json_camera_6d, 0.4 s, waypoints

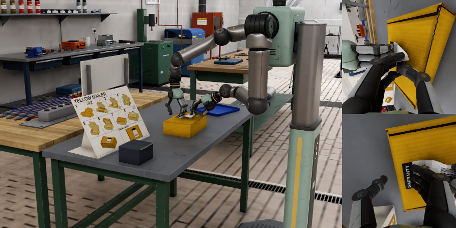R 30 -7 2385, 4 98 21, 86 7 -50, 53, tips 0 -36 145, 23 34 146, 0 35 146, -23 35 147. L 129 -12 2327, -71 47 52, 51 86 -9, 0, tips 0 4 144, 23 3 144, 0 -12 147, -23 3 144. Base. Camera 661, 0 -97 -24
{"right": {"position": [0.030, -0.007, 2.385], "rotation": [0.505, -0.202, 0.839, 0.862, 0.072, -0.502], "gripper": 0.053, "thumb": [0.000, -0.036, 0.145], "index": [0.023, 0.034, 0.146], "middle": [0.000, 0.035, 0.146], "ring": [-0.023, 0.035, 0.147]}, "left": {"position": [0.129, -0.012, 2.327], "rotation": [0.488, -0.195, 0.851, 0.505, 0.858, -0.093], "gripper": 0.000, "thumb": [0.000, 0.004, 0.144], "index": [0.023, 0.003, 0.144], "middle": [0.000, -0.012, 0.147], "ring": [-0.023, 0.003, 0.144]}, "base": [0.000, 0.000, 0.000]}

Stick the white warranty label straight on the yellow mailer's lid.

{"right": {"position": [0.030, 0.000, 2.388], "rotation": [0.506, -0.204, 0.838, 0.862, 0.086, -0.500], "gripper": 0.052, "thumb": [0.000, -0.035, 0.145], "index": [0.023, 0.037, 0.147], "middle": [0.000, 0.034, 0.147], "ring": [-0.023, 0.031, 0.147]}, "left": {"position": [0.124, -0.016, 2.327], "rotation": [0.486, -0.195, 0.852, 0.505, 0.858, -0.091], "gripper": 0.015, "thumb": [0.000, 0.016, 0.145], "index": [0.023, -0.011, 0.146], "middle": [0.000, -0.020, 0.147], "ring": [-0.023, -0.010, 0.146]}, "base": [0.000, 0.000, 0.000]}
